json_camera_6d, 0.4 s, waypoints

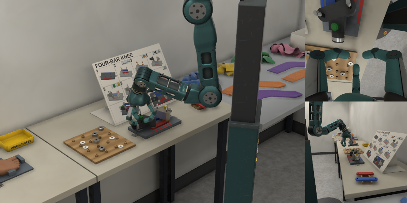R -55 87 2066, 3 90 42, 39 38 -84, 35, tips 0 -26 137, 22 13 137, -22 13 137. Base. Camera 1052, -1 -91 -42
{"arm": {"position": [-0.055, 0.087, 2.066], "rotation": [0.921, -0.189, 0.341, 0.389, 0.382, -0.839], "gripper": 0.035, "thumb": [0.000, -0.026, 0.137], "index": [0.022, 0.013, 0.137], "middle": [-0.022, 0.013, 0.137]}, "base": [0.000, 0.000, 0.000]}

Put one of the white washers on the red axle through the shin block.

{"arm": {"position": [-0.121, 0.129, 2.027], "rotation": [0.694, -0.310, 0.650, 0.720, 0.285, -0.633], "gripper": 0.033, "thumb": [0.000, -0.025, 0.137], "index": [0.021, 0.012, 0.137], "middle": [-0.021, 0.013, 0.137]}, "base": [0.000, 0.000, 0.000]}
